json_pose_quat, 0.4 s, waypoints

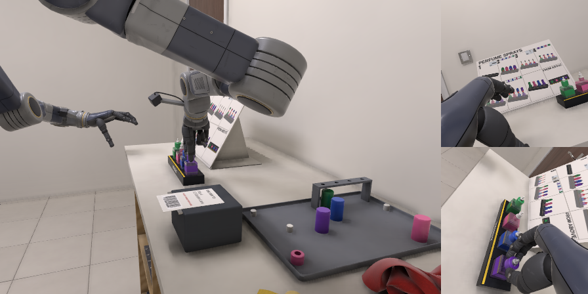R 470 -166 917, 0 0 -100, 86 51 0, 13, tips 14 34 123, 24 61 125, 6 63 125, -9 40 60, -21 39 54. L 604 198 929, 16 -73 -66, -57 48 -66, 96, tips 15 12 123, 21 -106 124, 4 -106 125, -13 -107 122, -28 -104 102. Base. Camera -263 -584 1149, 89 39 -24, 41 -91 1
{"right": {"position": [0.470, -0.166, 0.917], "rotation": [0.001, -0.493, -0.870, -0.001], "gripper": 0.013, "thumb": [0.014, 0.034, 0.123], "index": [0.024, 0.061, 0.125], "middle": [0.006, 0.063, 0.125], "ring": [-0.009, 0.040, 0.060], "little": [-0.021, 0.039, 0.054]}, "left": {"position": [0.604, 0.198, 0.929], "rotation": [0.055, 0.308, -0.859, 0.406], "gripper": 0.096, "thumb": [0.015, 0.012, 0.123], "index": [0.021, -0.106, 0.124], "middle": [0.004, -0.106, 0.125], "ring": [-0.013, -0.107, 0.122], "little": [-0.028, -0.104, 0.102]}, "base": [0.000, 0.000, 0.000]}

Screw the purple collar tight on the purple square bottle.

{"right": {"position": [0.470, -0.165, 0.916], "rotation": [0.002, -0.673, -0.739, -0.004], "gripper": 0.000, "thumb": [0.019, 0.057, 0.114], "index": [0.022, 0.052, 0.122], "middle": [0.005, 0.051, 0.120], "ring": [-0.010, 0.041, 0.057], "little": [-0.021, 0.040, 0.052]}}
